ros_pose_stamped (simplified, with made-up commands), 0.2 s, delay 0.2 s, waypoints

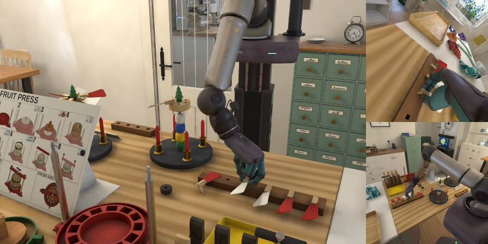R 619 76 48, -1 -6 -100, 19 98 -6, 8, tips 15 36 123, 23 59 124, 6 60 124, -10 41 57, -22 41 52. Base. Camera 1442 183 537, -88 -31 -36, -32 95 -3
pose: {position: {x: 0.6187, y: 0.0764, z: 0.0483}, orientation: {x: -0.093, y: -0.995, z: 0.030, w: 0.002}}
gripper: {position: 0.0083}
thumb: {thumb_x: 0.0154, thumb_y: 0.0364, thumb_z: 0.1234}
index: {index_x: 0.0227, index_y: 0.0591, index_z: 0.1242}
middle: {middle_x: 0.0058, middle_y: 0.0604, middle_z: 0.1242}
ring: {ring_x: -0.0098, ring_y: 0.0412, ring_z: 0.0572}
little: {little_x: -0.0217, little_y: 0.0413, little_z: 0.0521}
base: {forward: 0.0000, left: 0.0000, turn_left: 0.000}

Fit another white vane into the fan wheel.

pose: {position: {x: 0.6089, y: 0.0626, z: 0.0924}, orientation: {x: -0.387, y: -0.922, z: 0.028, w: 0.011}}
gripper: {position: 0.0000}
thumb: {thumb_x: 0.0163, thumb_y: 0.0488, thumb_z: 0.1189}
index: {index_x: 0.0221, index_y: 0.0540, index_z: 0.1226}
middle: {middle_x: 0.0062, middle_y: 0.0544, middle_z: 0.1221}
ring: {ring_x: -0.0106, ring_y: 0.0419, ring_z: 0.0567}
little: {little_x: -0.0216, little_y: 0.0421, little_z: 0.0507}
base: {forward: -0.0002, left: -0.0008, turn_left: 0.000}
